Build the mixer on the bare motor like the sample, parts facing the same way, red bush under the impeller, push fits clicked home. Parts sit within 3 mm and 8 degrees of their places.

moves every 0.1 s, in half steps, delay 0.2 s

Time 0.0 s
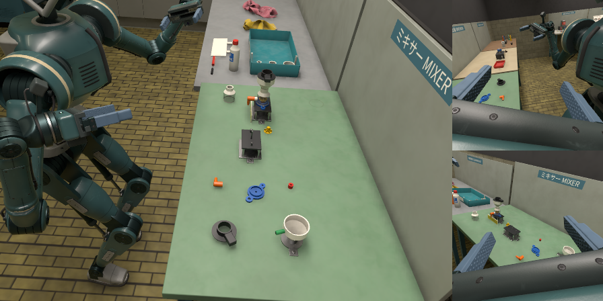C542 R449606397582507557554457428110e385675374 L464604521486507401407534515110e429661586

hold
B502498498
B505494493
B511487485
B516480477
B521474471
B524470466
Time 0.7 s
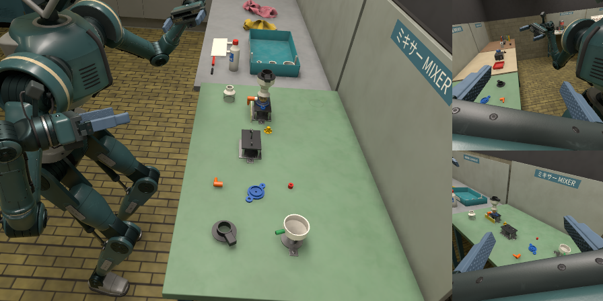C542 R449606390584507554551457426110e384675369 L469604513483507402408534519110e437661579

B527466462
B529464460
B530463459
B529464459
B528465460
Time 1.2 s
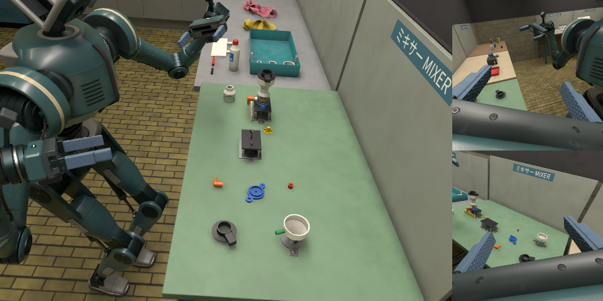C542 R449606361590507542541457420110e382675350 L486604480469507405411534531110e462661551

B525468464
B522472469
B518478475
B514484481
B508490489
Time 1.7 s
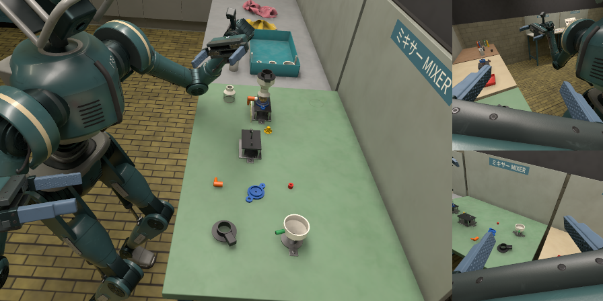C542 R444606336595507531530457415110e377675333 L496604450458507410416534542110e481661523

hold
hold
hold
hold
hold
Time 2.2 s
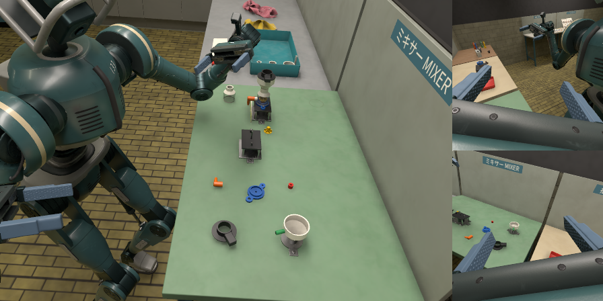C542 R443606333596507529529457415110e376675331 L497604445456507410417534544110e484661518

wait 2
E504499
E523496
E554491
E589484
E617479
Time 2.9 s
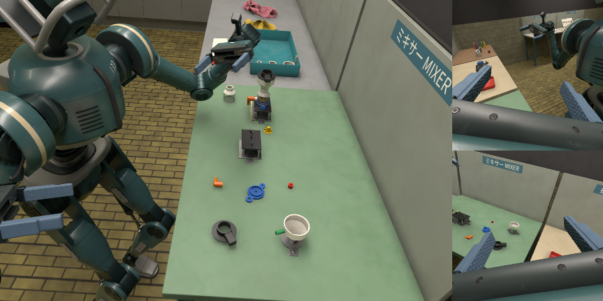C542 R443606332596507529529457415110e376675331 L497604445456507410417534544110e484661518

E631477
E628477
E609481
E576487
hold
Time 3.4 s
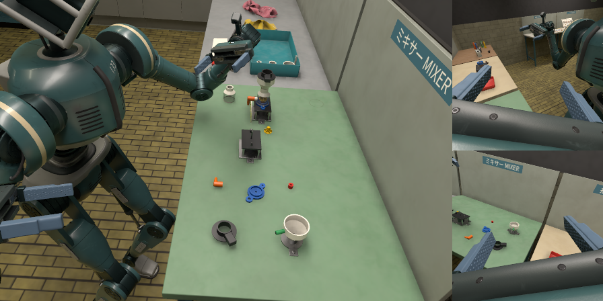C542 R443606332596507529529457415110e376675331 L497604445456507410417534544110e484661518

hold
hold
hold
hold
hold
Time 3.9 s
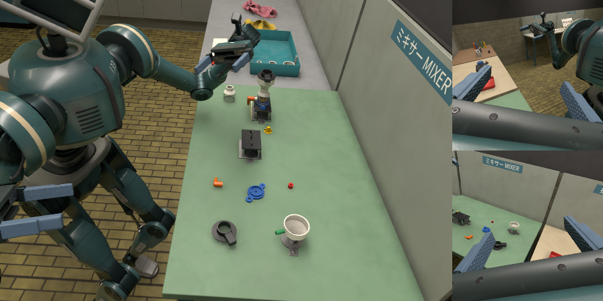C542 R443606332596507529529457415110e376675331 L497604445456507410417534544110e484661518

L501502498500498500460
L507508494502490505460
L516518487505478513460
L527530477510462524460
L537542468513448531466
L543550466516438535500
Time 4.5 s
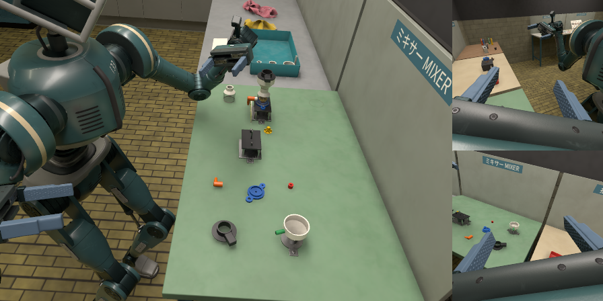C542 R443606332596507529529457415110e376675331 L501607442470507405408524531079e480663522

L547554466516436535500
L550554465516436535500e474486541
L553556462515436537500e495480526
L556556461515436537500e519482501
L559558462515436537500e538494466
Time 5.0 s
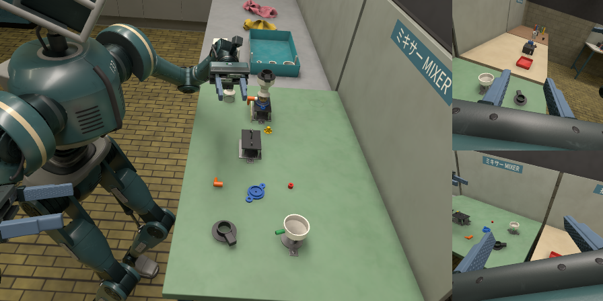C542 R443606332596507529529457415110e376675331 L513621433521518404403492477054e471662533

L557556463516436535500e551512430
L549556466516436535500
L533556473515436537500
L519556480517434537500
L504556486517434537500e547496398
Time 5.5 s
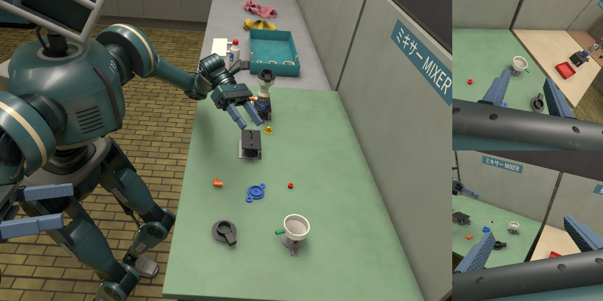C542 R443606332596507529529457415110e376675331 L526636424559543431437471428054e483664515

L492556492515434537500e549472414
L489556495516436535500e550456428
L490556493515436537500e551444430
L494554489515440537500e560406449
L499552487516440535500e564376462
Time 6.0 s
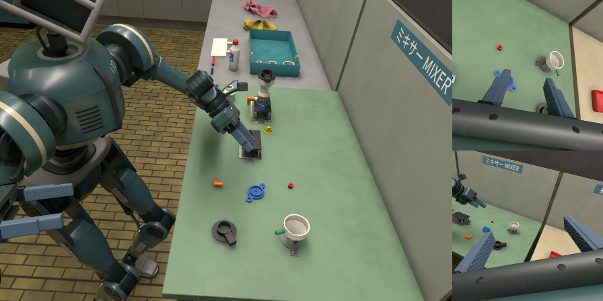C542 R443606332596507529529457415110e376675331 L525652420566573481504472404054e496657494

L507550490516438535500e550378458
L508552486513438536500e527412440
L508556482512442533500e512444436
L508562482511448531500e503462441
L508556490507464520500e501474466
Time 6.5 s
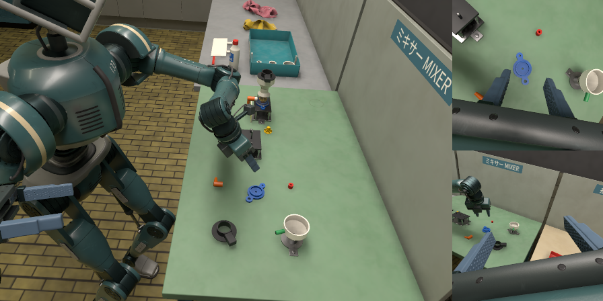C542 R443606332596507529529457415110e376675331 L527666416539590521559494419054e507632480

L507544499502482510500e501486487
L504526502e502492501
hold
hold
hold
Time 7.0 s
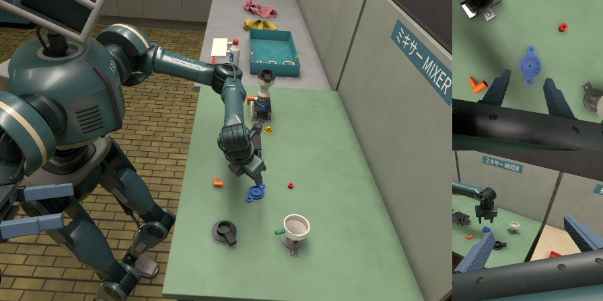C542 R443606332596507529529457415110e376675331 L528674416530591528568500427054e507628475

L506510502e501494503
L510526507e502488510
L519544510500502500500e503484512
L523556512498504499500e502496510
L525560513
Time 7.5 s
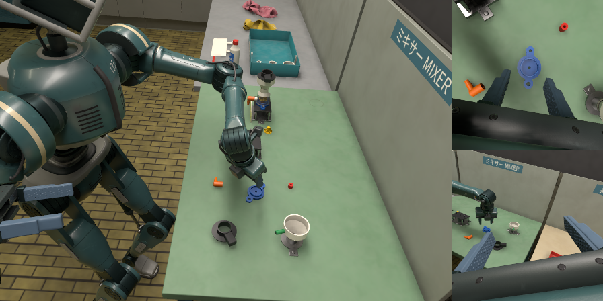C542 R443606332596507529529457415110e376675331 L531681417530591527568500426054e507626477

L521554511
L517542511
L510528508
L505514504
hold
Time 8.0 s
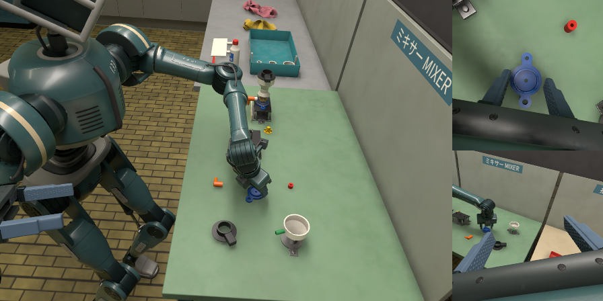C542 R443606332596507529529457415110e376675331 L535691420530592526567499426054e507629479

L500500500
hold
L500500500
hold
L500500500500502500496
hold
L500500500500500500496
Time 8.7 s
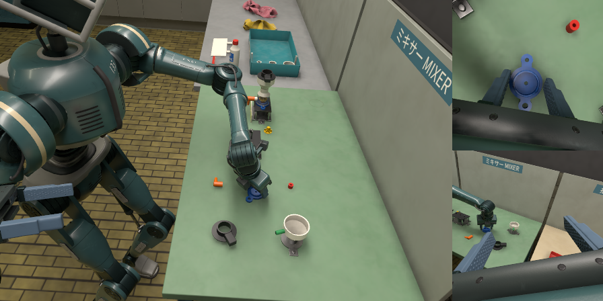C542 R443606332596507529529457415110e376675331 L535692420531592526566499425050e507630479

hold
L500500500500500500496
hold
L500500500500500500496
hold
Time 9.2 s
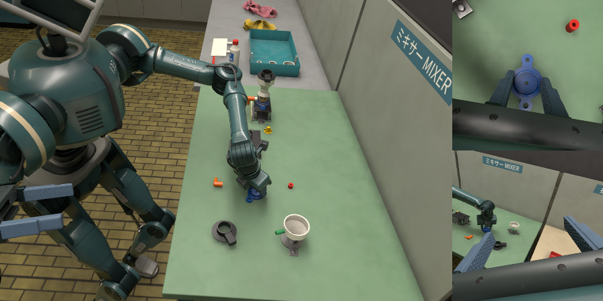C542 R443606332596507529529457415110e376675331 L535692420531592526566499425041e507630479

L500500500500500500496
hold
L500500500500500500505
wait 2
L500486500
L500468500500502500500
L501446507500510500500
L502434516500524500500
L504428532500544500500
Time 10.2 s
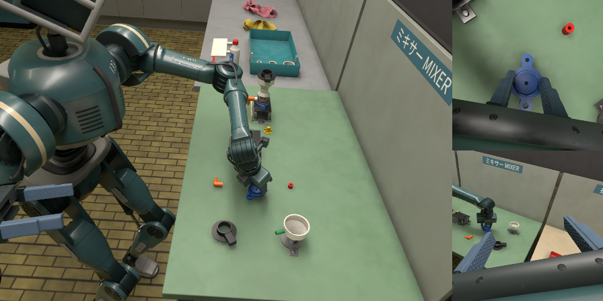C542 R443606332596507529529457415110e376675331 L535686420532592525564499423041e507627480

L504434543500560500500
L503442549500568500500
L503450549502570501500
L501462548502570501500
L501472548500570500500
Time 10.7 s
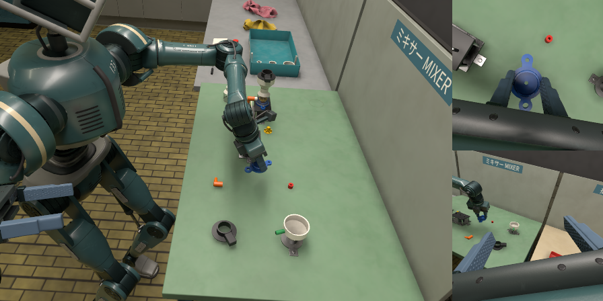C542 R443606332596507529529457415110e376675331 L536668432541591504511499401041e507617502

L501486548499570502500
L499496549499572502500e459492593
L497500549500572500500
L496500550500572500500
L496500550502570501500
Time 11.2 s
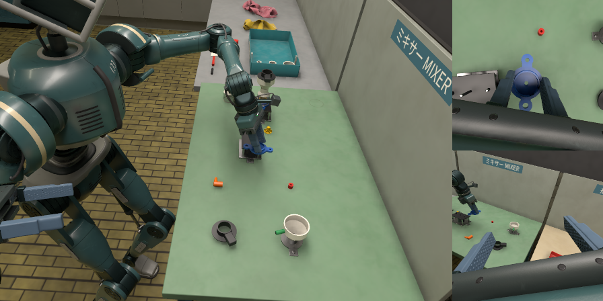C542 R443606332596507529529457415110e376675331 L535666444536591481455499411041e496615527

L496500550500570500500
L496500550500572500500
L495500552500572500500
L495500554500574500500
L492500555501572498500
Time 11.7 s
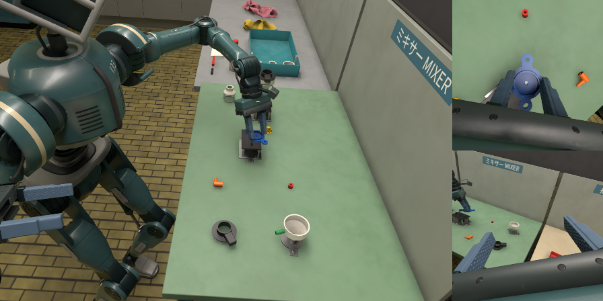C542 R443606332596507529529457415110e376675331 L534666457518591463411499455041e485616541

L493500553501570498500
L494502550500566500500
L496500540500552500500
L495500526500534500500
L497500512503518499500
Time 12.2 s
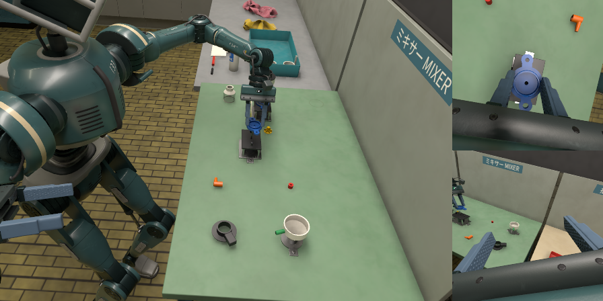C542 R443606332596507529529457415110e376675331 L532666471494591459401500514041e481617545

hold
L500500500
hold
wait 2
L499506491500502500500
L497510481
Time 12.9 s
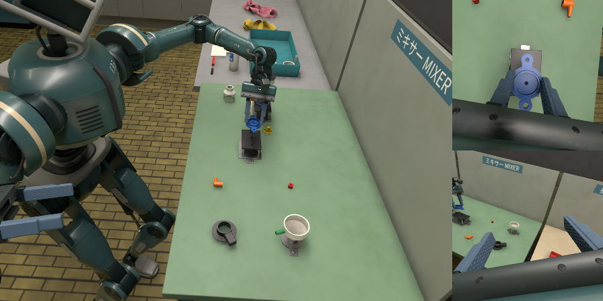C542 R443606332596507529529457415110e376675331 L532666472492592461402500519041e481617545

L495516481
L497520488
L500522496
L500522500
L500524500e499498502
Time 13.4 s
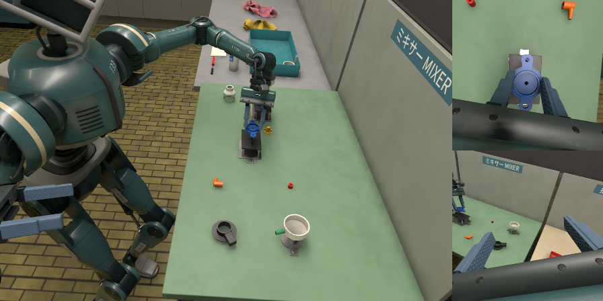C542 R443606332596507529529457415110e376675331 L531670468492592461402500520041e482618543

L500530500
L500530500
L500530500
L500524500
L500518500
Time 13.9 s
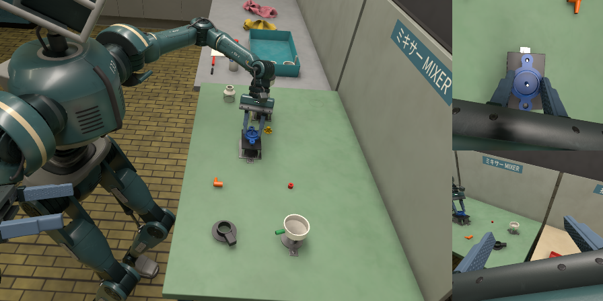C542 R443606332596507529529457415110e376675331 L531677468492592461402500520041e483619543

L500510500
hold
hold
L500504500500500500510
L500504500500500500507
hold
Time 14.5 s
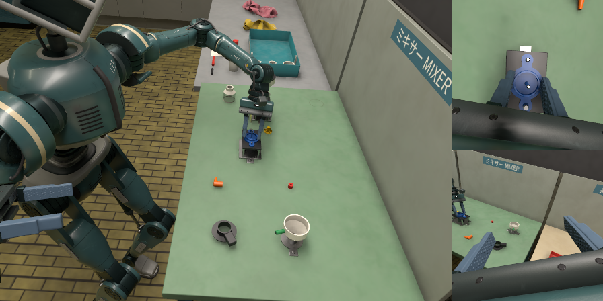C542 R443606332596507529529457415110e376675331 L531679468492592460402500520041e483619543

hold
hold
hold
L502490501
L501476503
L503456503
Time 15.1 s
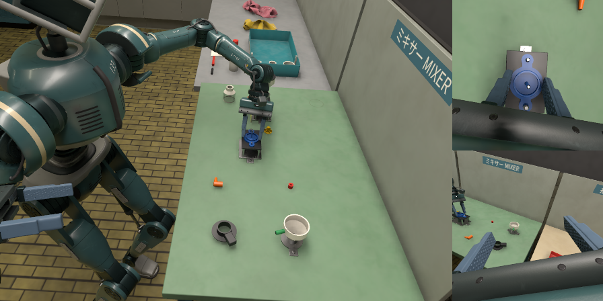C542 R443606332596507529529457415110e376675331 L531679469492592461402500520048e483619543

L502446505500500500496
L508450497500492500500
L513464484500482500500
L526486459498466499500
L539506438498450499496
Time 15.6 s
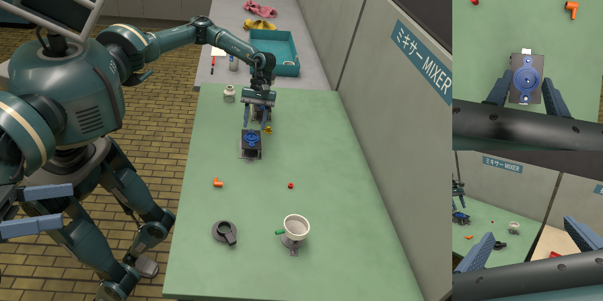C542 R443606332596507529529457415110e376675331 L533667468495592460401500514046e483617543

L548518423498440499496
L552522418498434499496e546498448
L552522418498430499496
L555520417498428499496
L555522417498430499496
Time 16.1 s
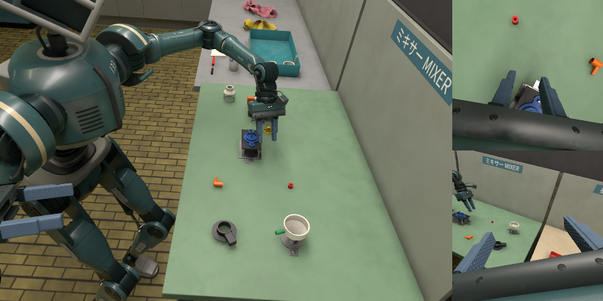C542 R443606332596507529529457415110e376675331 L545671449516591461407500462036e493617532

L553522420499432497500
L545530430501440498500
L536536446501452498500
L525538467498470499500
L513530486
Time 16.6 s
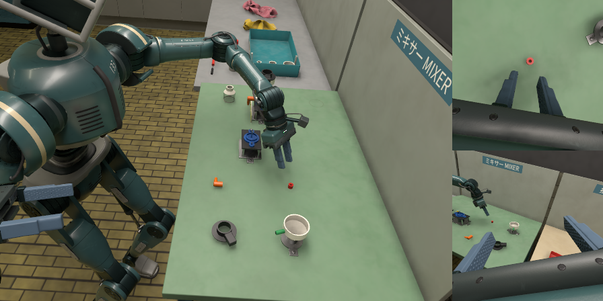C542 R443606332596507529529457415110e376675331 L558679429535591476443500418032e504620510

L503518497500498500500
hold
hold
hold
hold
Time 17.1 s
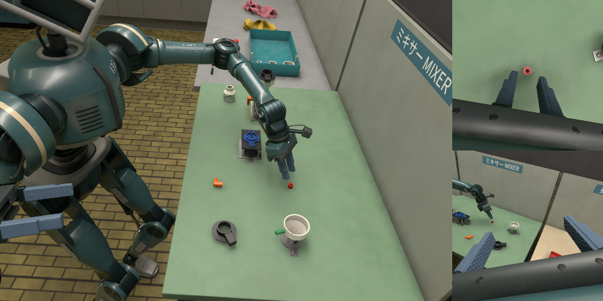C542 R443606332596507529529457415110e376675331 L559682428536590477445500416032e505622507

hold
L505510498
L509522493
L515536489
L517542485
L515536489
L510526491
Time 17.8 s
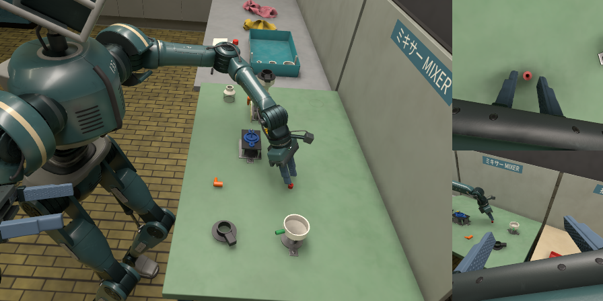C542 R443606332596507529529457415110e376675331 L562688426535591477445500416032e506625503

L506512496
hold
hold
hold
L499500502500500500497
L499500502500500500497
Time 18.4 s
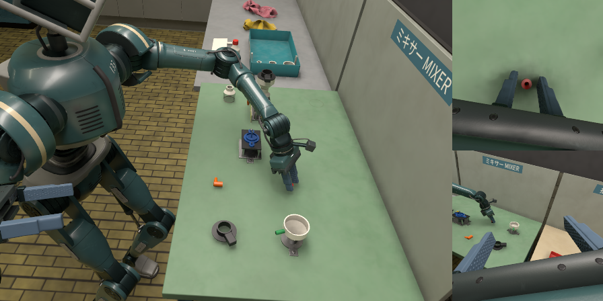C542 R443606332596507529529457415110e376675331 L563692425536590477445500416031e506627501

L500500500500500500497
hold
L500500500500500500497
L500500500
L500500500500500500497
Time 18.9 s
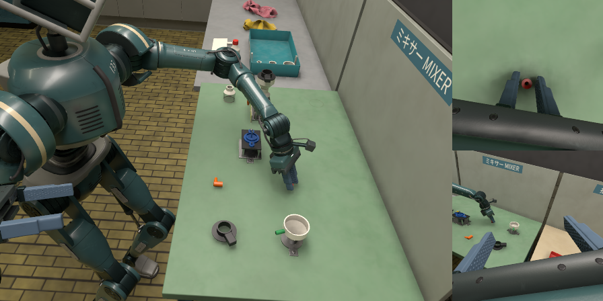C542 R443606332596507529529457415110e376675331 L563692425536590477445500416023e506627501

hold
L500500500500500500497
hold
L500500500500500500497
hold
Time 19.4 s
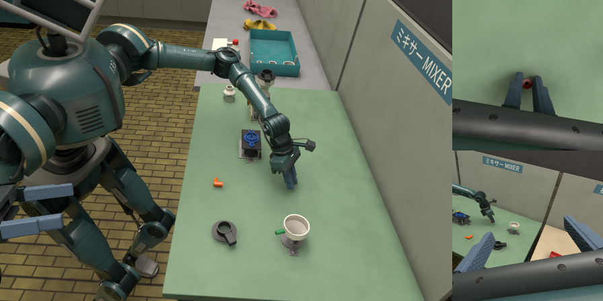C542 R443606332596507529529457415110e376675331 L563692425536590477445500416015e506627501

L500500500500500500497
hold
L500500500500500500497
L500500500500500500497
L500500500500500500497
L500500500500500500497
L500500500500500500497
L500492500500500500497
L500478500500500500497
L495458507500498500497
L485444520500494500497e496468529
Re501500498 L469442543500490500497e490462554
L451450570500484500497
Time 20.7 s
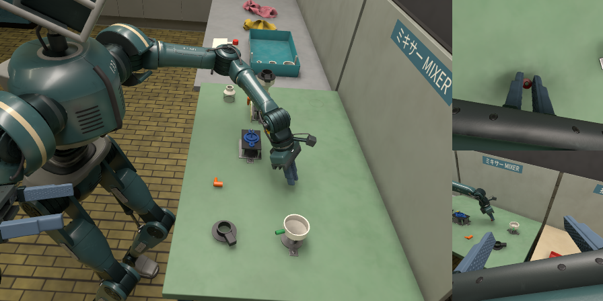C542 R443606332596507529529457415110e376674331 L561682428536590477448500415015e506623504

L435462592500480500497
L427462602500478500497
L423464604500478500497
L423462606502476501497
L428466600501478503497
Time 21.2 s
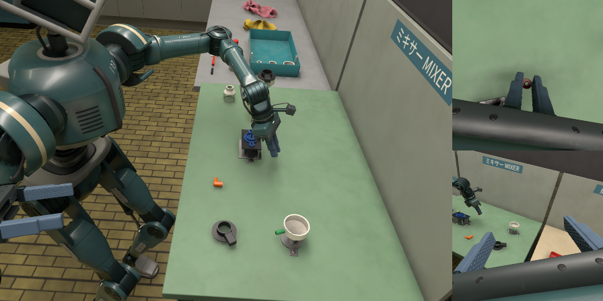C542 R443606332596507529529457415110e376675331 L545673449540590483462500408015e496617528

L437470586499482502497
L452478569500486500500
L468484545502490501500
L481492525502494501497
L492498510501496503497
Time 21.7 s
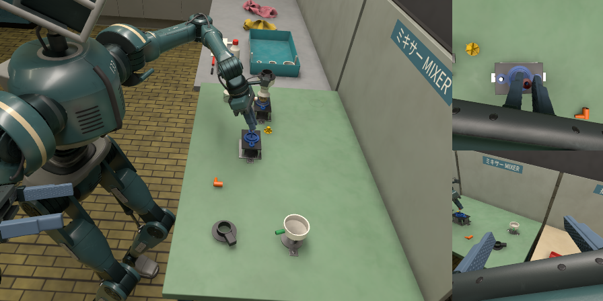C542 R443606332596507529529457415110e376675331 L530666469542590489476500403015e480615545

L498500504499498502497
L502500501500500500497
L500500500500500500497
L505504498500500500497
L517510496500502500497
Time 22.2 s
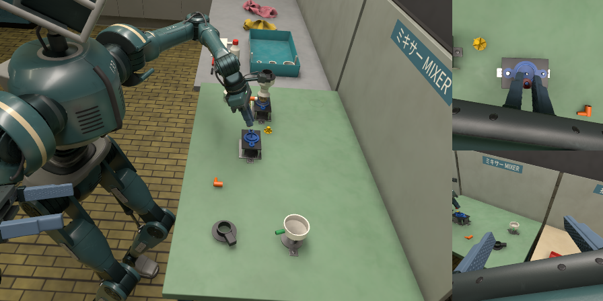C542 R443606332596507529529457415110e376675331 L529666471542590490478500403015e479615546

L522518494500502500497
L517522496
L509524499501500498497
L502524501501500498497
L500526500500500500497e503500499
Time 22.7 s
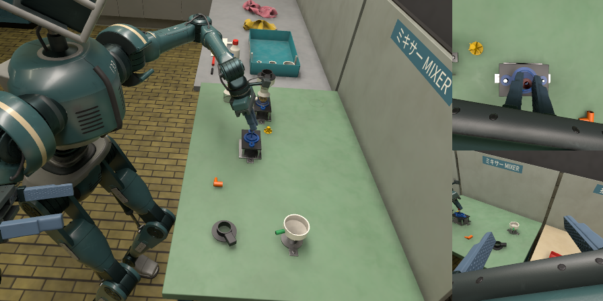C542 R443606332596507529529457415110e376675331 L533671470542590490477500403015e481616545

L500532500e503498497
L500530500500500500497e504500495
L500526500500500500497e504504495
L500518500500500500497e501506498
L500508500500500500497
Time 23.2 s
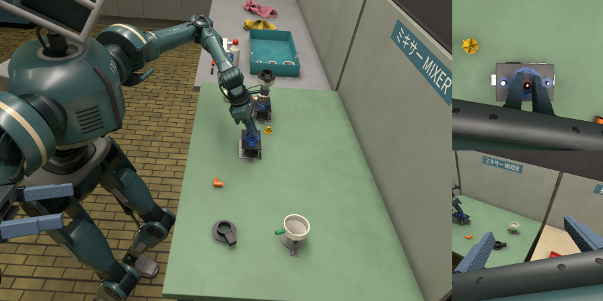C542 R443606332596507529529457415110e376675331 L533678470542590490477500403015e482617544

L500506500500500500497
L500506500500500500497
L500506500499500502497
L500506500499500502497
L500506500500500500497
L500506500502500501497
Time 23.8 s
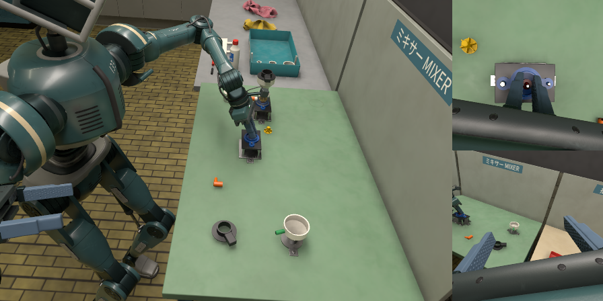C542 R443606332596507529529457415110e376675331 L533678470542590490477500403014e482617544

L500506500502500501497
L500506500499500502497
L500506500499500502497
L500506500500500500497
hold
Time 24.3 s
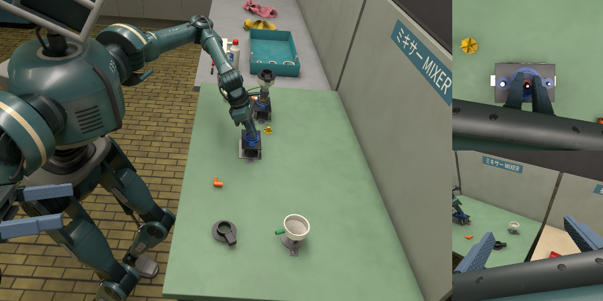C542 R443606332596507529529457415110e376675331 L533678470542590490477500403014e482617544

hold
hold
L500506500499500502510
hold
hold
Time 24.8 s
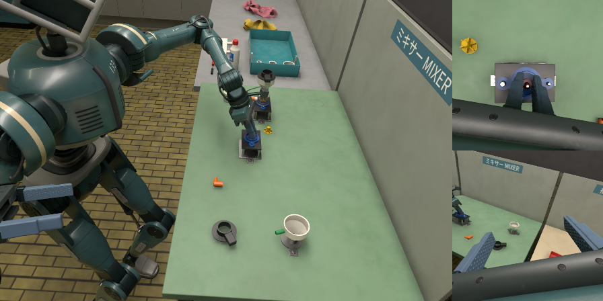C542 R443606332596507529529457415110e376675331 L533678470542590490477500403017e482617544

hold
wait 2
L499492502
L499478502501500498500
L497458501
L494448504501500498510
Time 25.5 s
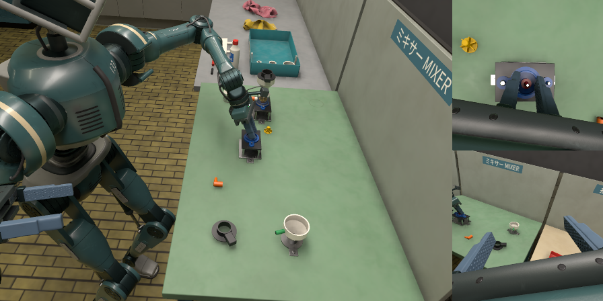C542 R443606332596507529529457415110e376675331 L533676470542590490477500403024e481617544

L501454513500496500500
L511474526499488502500
L527498548501478503500
L539516566501470503500
L550528586501460503500
